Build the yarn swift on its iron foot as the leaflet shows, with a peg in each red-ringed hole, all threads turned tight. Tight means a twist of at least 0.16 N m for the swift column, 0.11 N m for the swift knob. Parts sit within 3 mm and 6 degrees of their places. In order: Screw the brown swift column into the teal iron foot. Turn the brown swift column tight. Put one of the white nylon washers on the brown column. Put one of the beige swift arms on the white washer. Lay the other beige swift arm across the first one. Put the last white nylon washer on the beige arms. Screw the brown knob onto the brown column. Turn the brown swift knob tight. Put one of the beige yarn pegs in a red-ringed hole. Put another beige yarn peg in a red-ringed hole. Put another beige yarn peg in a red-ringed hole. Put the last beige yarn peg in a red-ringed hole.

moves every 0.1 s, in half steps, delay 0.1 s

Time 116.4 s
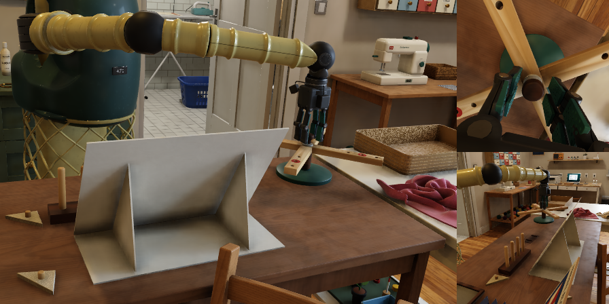C519 R568611611499600501573500568045e450544594

R500498500498400499500
R500500500498408499500
R500500500500430500500
R500500503499456502500
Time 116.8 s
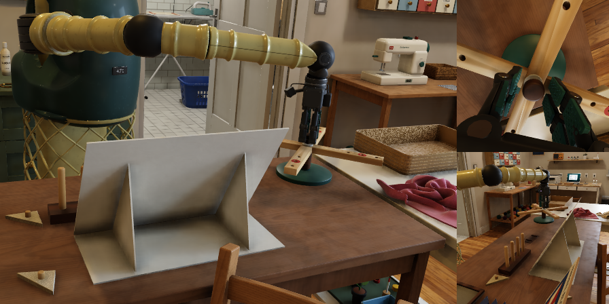C519 R568611611500600500515500599045e450545594

R500500503499480502500
hold
hold
R498500499500500500460
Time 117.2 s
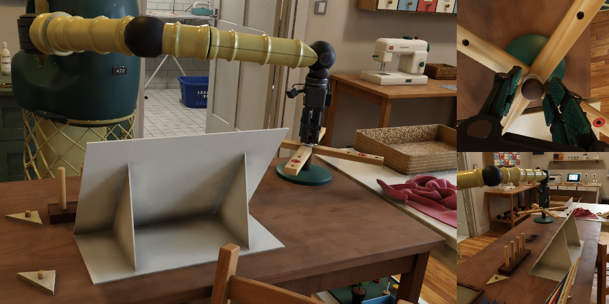C519 R568611611499600500506500600045e450546594

R500500500500500500460
R500500500500500500460
R500500500500500500490
R500500500500504500490
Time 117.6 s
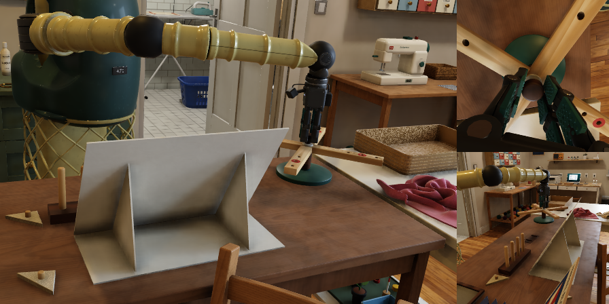C519 R568611611499600500506500600028e450546594

R500500500500520500490
R500500500500542500500
R500500500500568500500
R500500500500588500500
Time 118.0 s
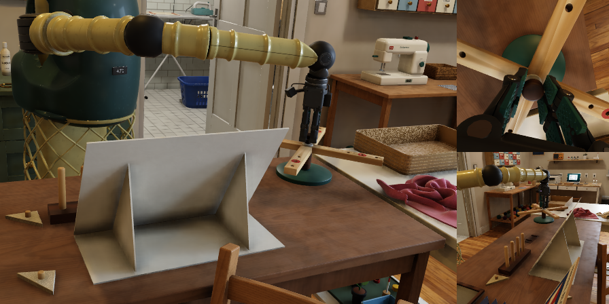C519 R568611611499600500529500596028e450545594

R500500500500598500500
R500500500500602500500
R500500500500600500500
R500500500500600500500
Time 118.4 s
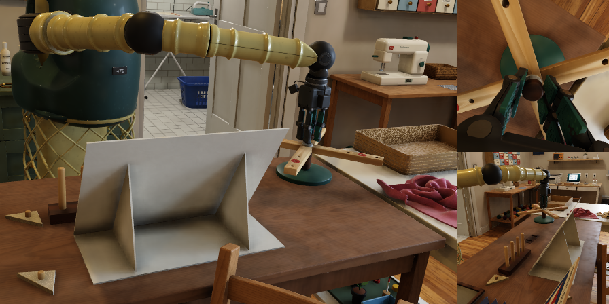C519 R568611611499600500591501542028e450543595

R500500500500600500500
R500500500500602500500e499482504
R500500500500602500500
R500500500500600500500
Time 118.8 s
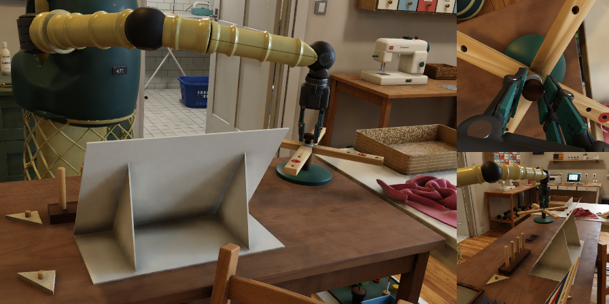C519 R568611611499600500594501466028e450540596

R500500500500598500500
R500502500500600500500
R500502500500600500500
R500502500500600500500
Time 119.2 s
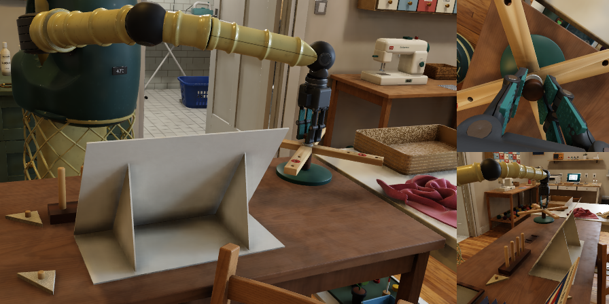C519 R568611611499600500553501415028e450538597

R500502500500602500500
R500502500500602500500
R500502500500600500500
R500502500500600500500
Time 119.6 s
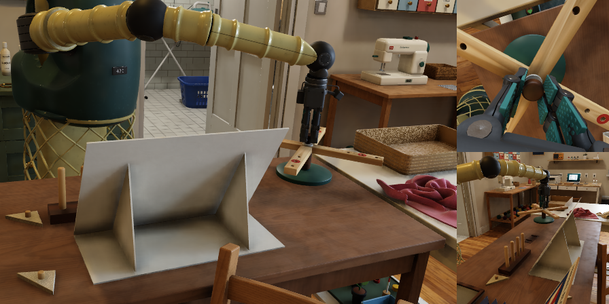C519 R568611611499600500468500405028e451534598

R500502500500600500500e503476512
R500502500500600500500
R499502502500600500500
R500502500500600500500
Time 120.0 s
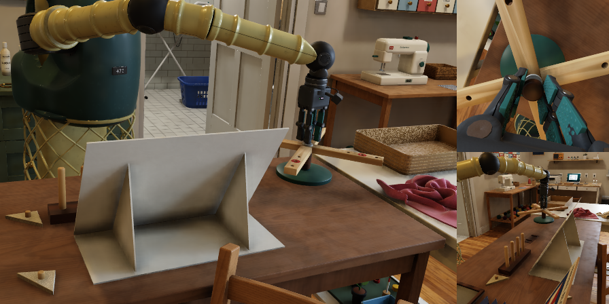C519 R568611611500600500411500454028e451529601

R500502500500600500500
R499502502500602500500
R500502500500602500500
R500502500500598500500
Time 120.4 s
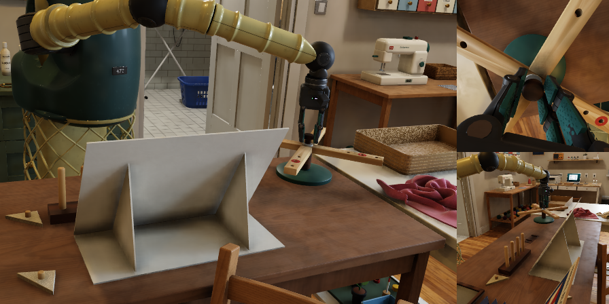C519 R568611611500600500404500528029e452525604

R500500500500582500500
R500498500500560500500
R500498500500536500500
hold
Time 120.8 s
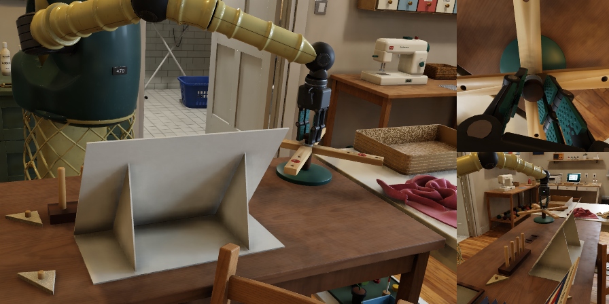C519 R568611611499600500426500567028e452523605

hold
R500498500500500500522
hold
hold
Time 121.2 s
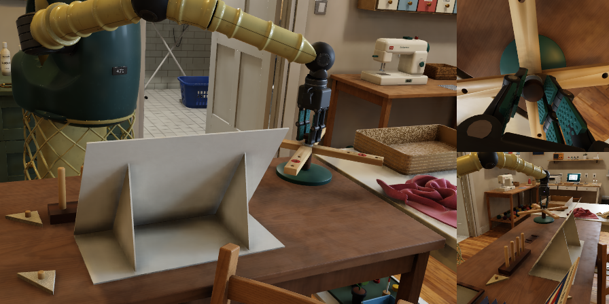C519 R568611611499600500428500569044e453522606

hold
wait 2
R499492502
R499482502
R496468499
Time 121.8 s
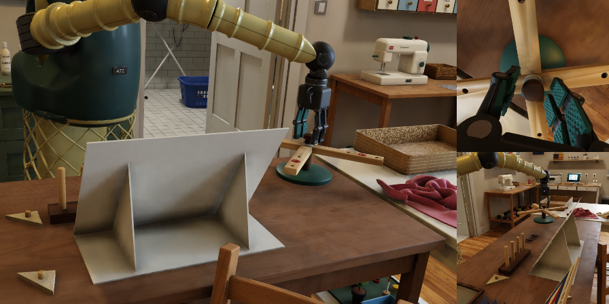C519 R568611611499600500428500569050e452522606

R491460495499498502484
R474462488496494505500
R454472477494488508500
R434486464490482510500
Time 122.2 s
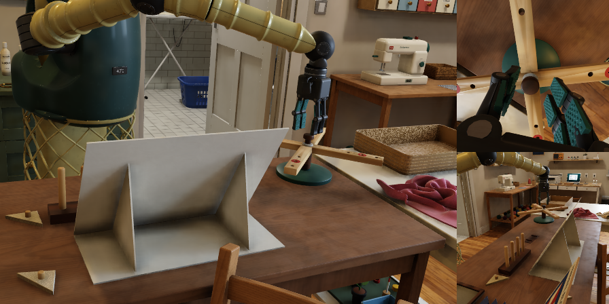C519 R564603609497600498425500567050e448515604

R420500456487478510500
R413508453486476512500
R410508453486476512500
R410508453484476511500
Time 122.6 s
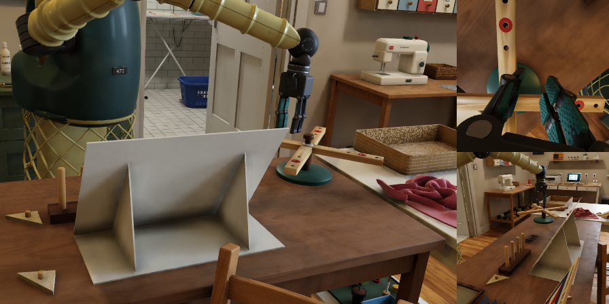C519 R549602600492599488416500555034e439508598

R410510453484476511500
R411510452483476509500
R411510452483476509500
R408508452484476508500
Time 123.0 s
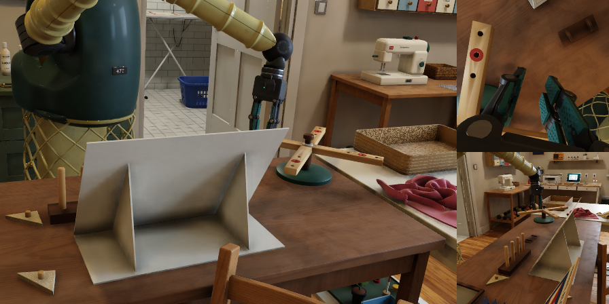C519 R529605590489596475408500538034e427499591

R411508452482476507500
R411510452481476505500
R411510454484476505500
R411508454482478504500
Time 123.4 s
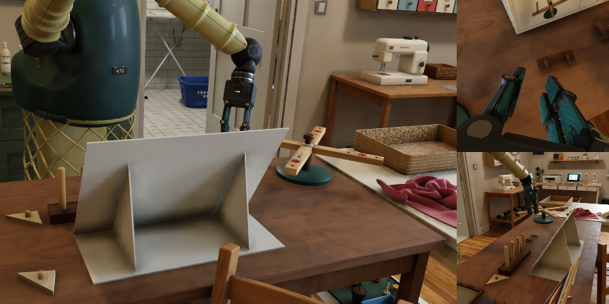C519 R507607577492591458402500518034e409488586

R411508452482478504500
R413508453482476504500
R413510453482476501500
R411510454482476501500
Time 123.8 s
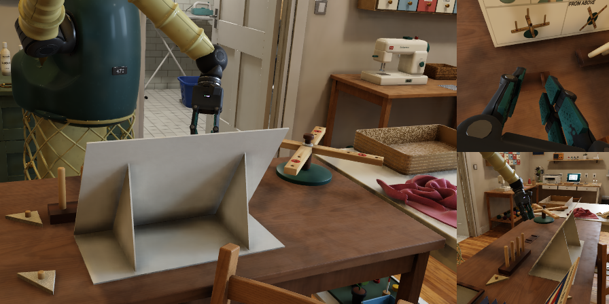C519 R489609568498585447400499502034e398483584

R411508454482476501500
R413508453481478498500
R413508453482478497500
R411510452482476497500e411500477
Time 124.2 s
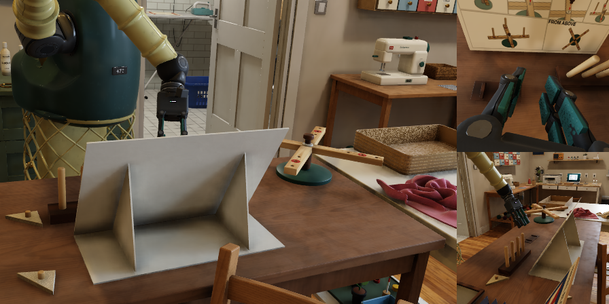C519 R467611556512575435402499481034e377479579

R413508453482476497500
R422508460484480495500
R434508467486484495500
R454506477490488497500
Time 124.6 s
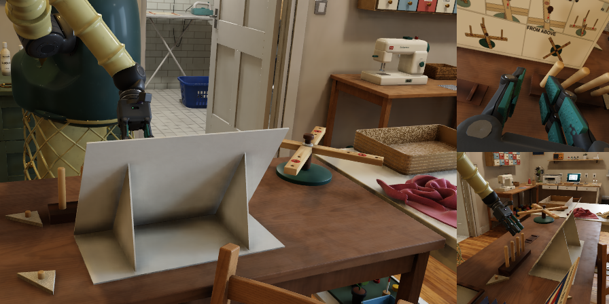C519 R449613546526567430406500465034e356483573

R473502486493492500500
R489500494
hold
hold
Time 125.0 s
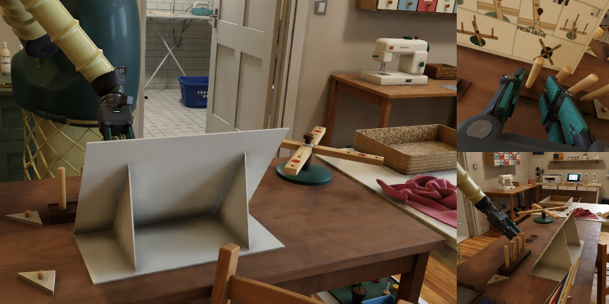C519 R444614543531563429408499460034e351484572

hold
R502502497500500500495
R506506489
R510512477
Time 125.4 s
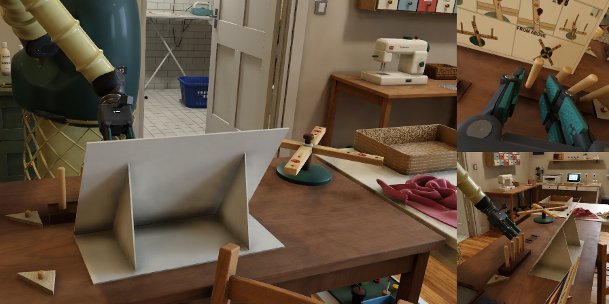C519 R444614543530563429408499460031e351485571

R514518468e515512491
R517520462e516516489
R517520462e514518488
R514516468e511516489
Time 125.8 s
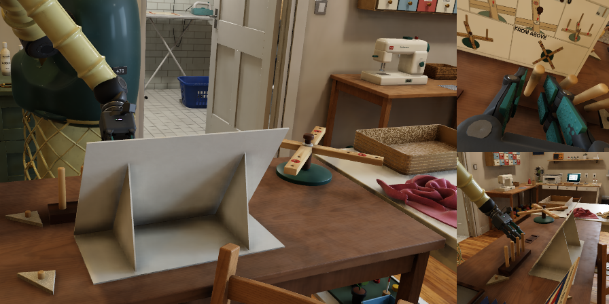C519 R448618535530564429408499460029e355489569

R511512476e509512492
R505506486e504508495
R503502492e500504497
Re501500498
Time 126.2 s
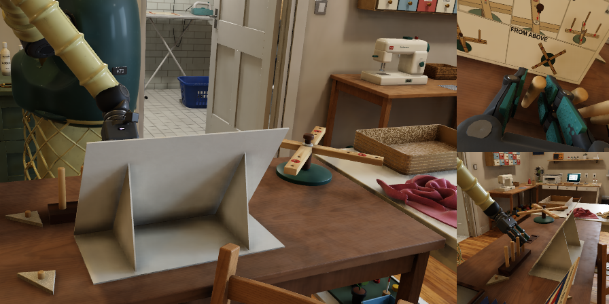C519 R449621530530563429408499460029e356491567

hold
hold
R500500500500500500471
hold
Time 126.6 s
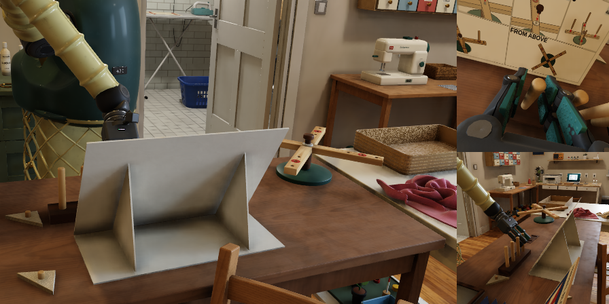C519 R450621530530563429408499460029e356491567

hold
R500498503
hold
hold
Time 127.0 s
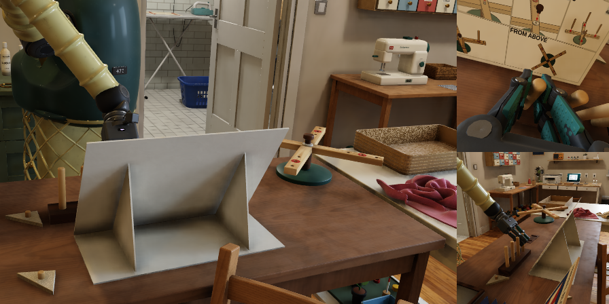C519 R450621530530563429408499460014e356491567

hold
R500492500
R500482500
R502468501
R505456504
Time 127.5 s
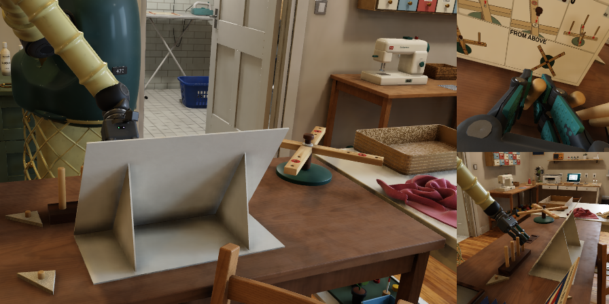C519 R450618530530563429408499460014e355488569

R518450509
R536448515e522460530
R559456525500498500500e547464531
R576466533500496500500e564472529
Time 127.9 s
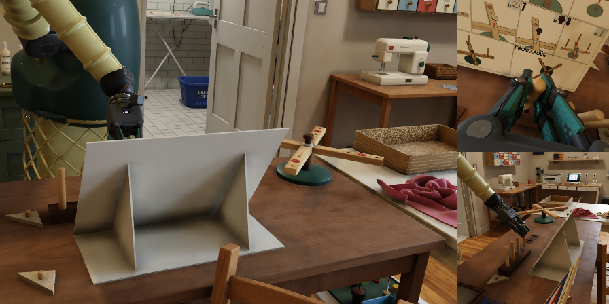C519 R455608532531563429408499460014e359480575

R586472539500496500500
R588476540500494500500
R591478540500492500500
R592478541500490500500
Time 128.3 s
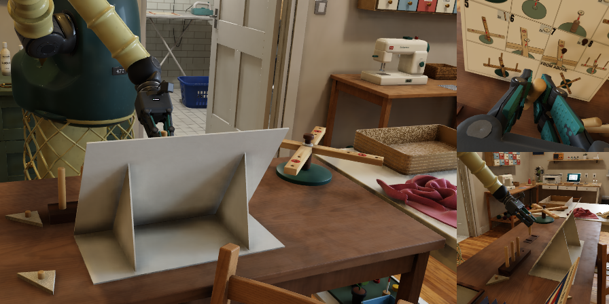C519 R472602540533564430410499457014e371477580

R594480542500488500500e565490527
R594480542501488498500e562492528
R592482541500486497500e557498524
R592484541498484499500e554502522
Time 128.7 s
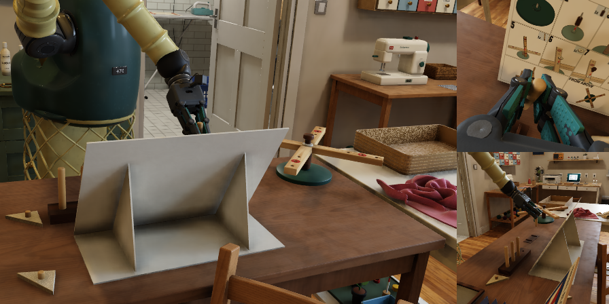C519 R495597550539564433414499449014e389475587

R592484541500482500500e551504519
R594486542500480500500e549506518
R594488542500478500500e548508517
R592490541501478498500e548512517
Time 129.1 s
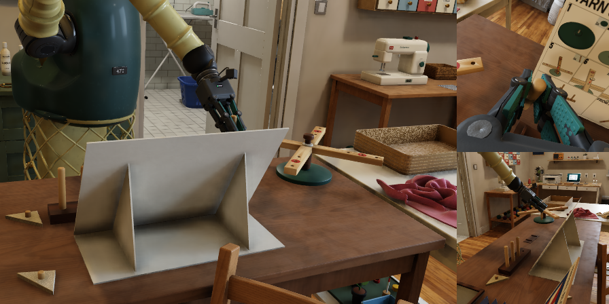C519 R516594559547564439422499438014e401476592

R592492541501478498500
R594492542498476499500
R594494542498476499500
R594496542501476498500
